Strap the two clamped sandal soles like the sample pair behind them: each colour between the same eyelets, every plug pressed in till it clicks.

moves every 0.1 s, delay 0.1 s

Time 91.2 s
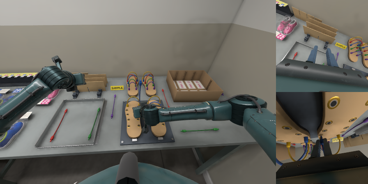C541 R503620353481564574403501475012e585565304 L422582363481564574597500525030e385572269

R500508499e499501500
R501509499
R501508499
hold
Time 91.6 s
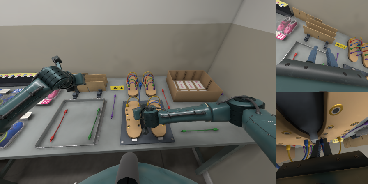C541 R503622353480563575403500475012e585566304 L422582363481564575597500525030e385572269

hold
R501503499
R500501500498500500510
R500500500498501500507
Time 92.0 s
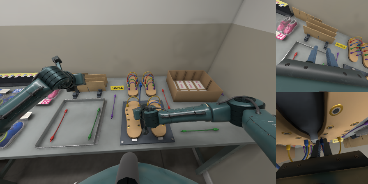C541 R503622353480563575403500475012e585566304 L422582363481564574597500525030e385572269

hold
hold
R500498501
R500492502
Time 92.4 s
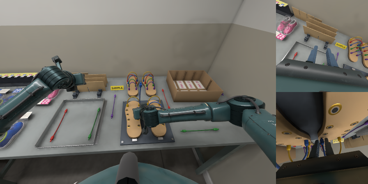C541 R503621353481564574403500475019e585566304 L422582363481564574597500525030e385572269

R500486503
R499487504
R499492504
hold
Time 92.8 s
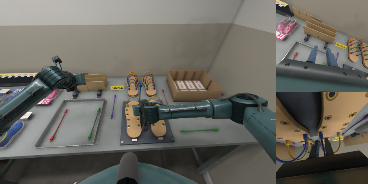C541 R503617355481564574403500475019e585563305 L422582363481564574597500525030e385572269

R500499501
R500500500500500500482
hold
R500500500
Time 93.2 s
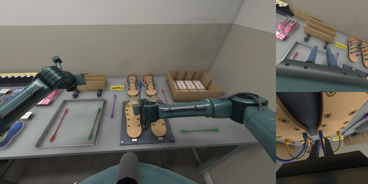C541 R503616355481564574403500475009e585563305 L422582363481564574597500525030e385572269

hold
hold
hold
R500502500
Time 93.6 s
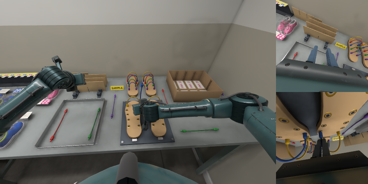C541 R502616355481564574403500475005e585563305 L422582363481564574597500525030e385572269

R501511500499500499500
R502520500498500499500e498505499
R502523498496500499500e498505499
R504524498e498506499
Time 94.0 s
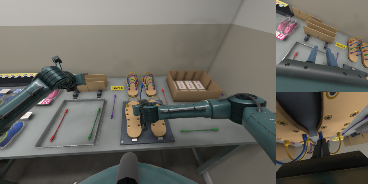C541 R502619356481564575403500475005e584564306 L422582363481564575597500525030e385572269

R504522498
R504522497
R504522497
R504520496
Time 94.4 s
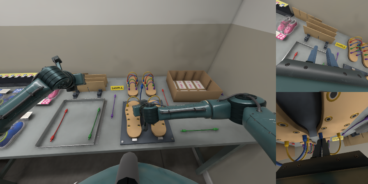C541 R502618356480563575403500475005e585564306 L422582363481564575597500525030e385572270

R503511498496500498500
R501502501498500499500
R500500501
hold
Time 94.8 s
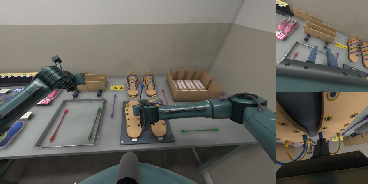C541 R502617355481564574403500475005e585564305 L422582363481564574597500525030e385571269

hold
R501502500500500500500
hold
hold
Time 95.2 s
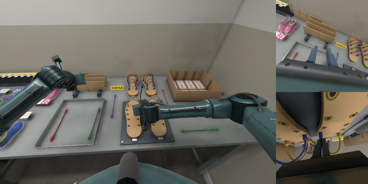C541 R502617355481564574403500475005e585563305 L422581363481564575597500525030e385571269

hold
R501502500500500500511
hold
hold
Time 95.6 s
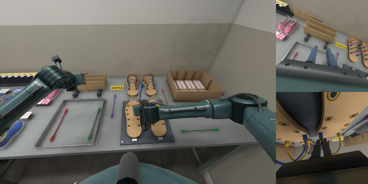C541 R503618355480564574403500475016e585564305 L422582363481564574597500525030e385571269

hold
R500500500500500499505
R501495495
R503487487500500500500
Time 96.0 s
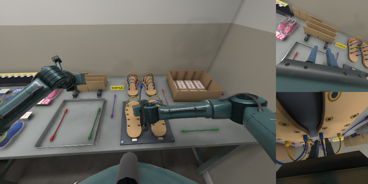C541 R503617354481564574403501475021e585563305 L422582363481564574597500525030e385571269

R505478483502493505500e523489493
R506470485506484512500e542486482
R506467488513480515500e548491473
R505469490520479514509
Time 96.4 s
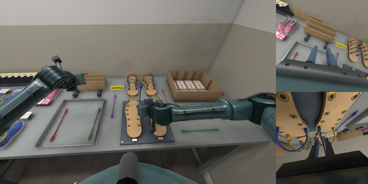C541 R505605348458552574410491456021e600559298 L422582363481564575597500525030e385572269

R503475492524484511500
R502479494525491509500
R501482496526498508500
R500484497527504508500e496531485
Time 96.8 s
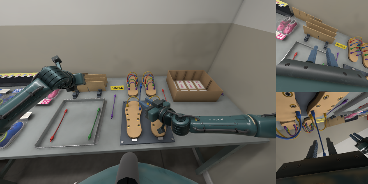C541 R506595345441516579419498441030e609568286 L422582363481564574597500525030e385572269

R500484498528509510500e486534491
R500482499529513513500e477537495
R499482499528515515500e469536499
R498481499525515515500
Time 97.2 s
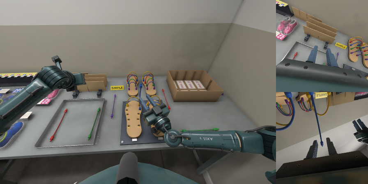C541 R506588344457471586410505457030e600582284 L422582363481564574597500525030e385571269

R498482500518512512500
R498483502511508508500
R499489503506504504500
R500496502
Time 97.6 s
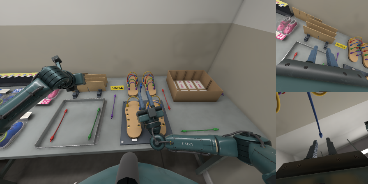C541 R505581345473450583405500469030e591589285 L422582363481564574597500525030e385572269

hold
hold
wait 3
R497500510498500501500
R494501520497500502500
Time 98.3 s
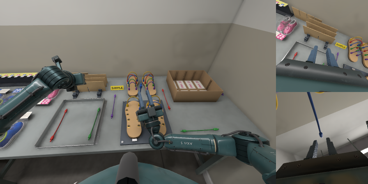C541 R505581346474450583405500469030e590589285 L422582363481564574597500525030e385572269

R493501523
R494501519499500501470
R497500511
hold
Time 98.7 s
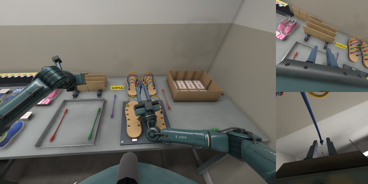C541 R503581354475452584405497470027e586589288 L422582363481564574597500525030e385572269

hold
hold
hold
R499501500500499499500
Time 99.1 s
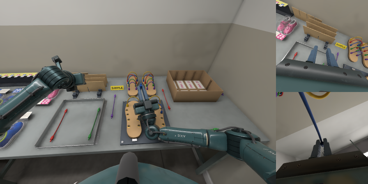C541 R502581355475452584405497470011e586589288 L422582363481564574597500525030e385572269

R496502498501499492500
R492503495502499484500
R488506493503499476500e511488505
R484508491505499469500e512484507
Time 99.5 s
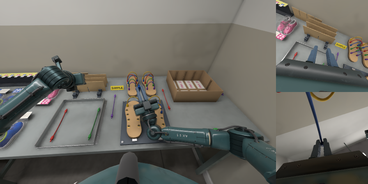C541 R499582353463456582407519468011e589586289 L422582363481564574597500525030e385572269

R482508490506500464500e512484506
R481508489507501462500e510485506
R481509488509501462500e506485508
R482511488510501462500e503485510
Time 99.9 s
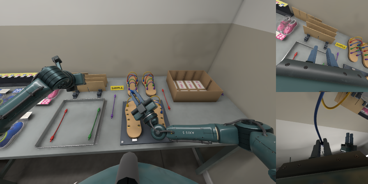C541 R491586348443474578432569474011e593579292 L422582363481564574597500525030e385572269

R483512489510502462500e499485512
R484513489511502462500e495485513
R486515489513502462500e491483515
R488516490513501462500e488482517
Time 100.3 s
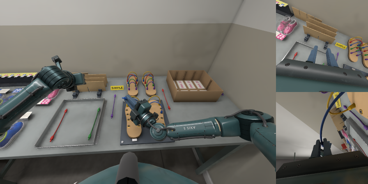C541 R484592343436495577481598490011e590572298 L422582363481564574597500525030e385572269

R489517490513501462500e485483517
R491518490513500462500e481482517
R493518490513499463500e479480517
R495518491512499462500e476480517
